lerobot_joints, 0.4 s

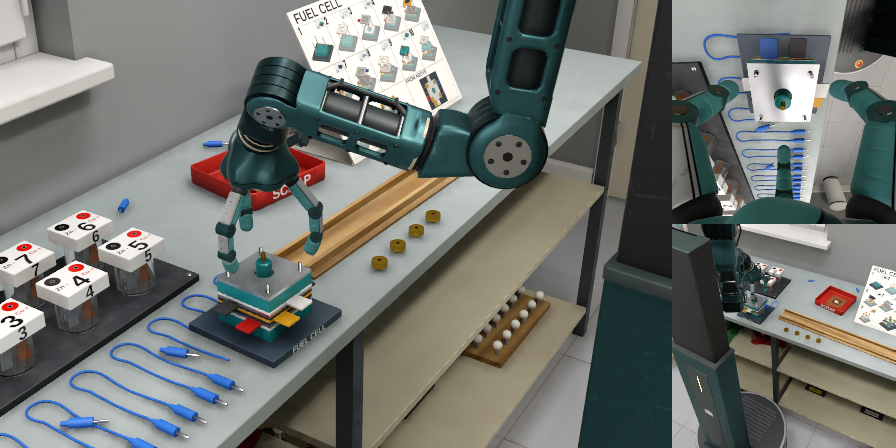R joints -33 -1 110 -34 -87 -124, 385 122 131, 0 0 -100, -88 47 0, 107, tips 0 -62 152, 54 31 153, -53 31 152. Torso joints 818. Base. Camera -341 933 744, 53 -70 -48, -80 -60 0
{"j1.pos": -32.8, "j2.pos": -1.0, "j3.pos": 109.8, "j4.pos": -34.3, "j5.pos": -87.2, "j6.pos": -124.1, "grip.pos": 72, "thumb_x.pos": 0.0, "thumb_y.pos": -61.6, "thumb_z.pos": 152.5, "index_x.pos": 53.9, "index_y.pos": 31.1, "index_z.pos": 152.5, "middle_x.pos": -53.3, "middle_y.pos": 30.8, "middle_z.pos": 152.4, "t1.pos": 818.2, "forward.pos": 0.0, "left.pos": 0.0, "turn_left.pos": 0.0}

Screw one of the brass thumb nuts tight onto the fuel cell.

{"j1.pos": -19.0, "j2.pos": -2.2, "j3.pos": 114.6, "j4.pos": -32.3, "j5.pos": -87.7, "j6.pos": -129.7, "grip.pos": 51, "thumb_x.pos": 0.0, "thumb_y.pos": -50.3, "thumb_z.pos": 152.5, "index_x.pos": 37.1, "index_y.pos": 21.2, "index_z.pos": 152.5, "middle_x.pos": -36.2, "middle_y.pos": 20.7, "middle_z.pos": 152.4, "t1.pos": 818.1, "forward.pos": -0.1, "left.pos": 0.0, "turn_left.pos": 0.0}
